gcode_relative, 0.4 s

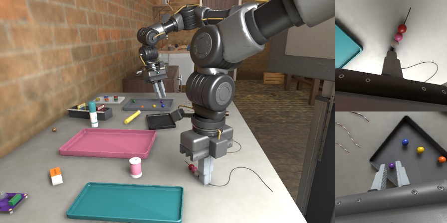R 413 -538 44, -15 34 -93, 92 40 0, 22. L 557 82 14, 0 -3 -100, -99 -15 1, 0. Base. Camera 808 463 331, -37 -87 -33, -92 40 -2

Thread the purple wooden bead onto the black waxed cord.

T1 G91 G1 X0.5 Y-2.0 Z-18.0 A0.5 B0.0 C-0.5 S17.7
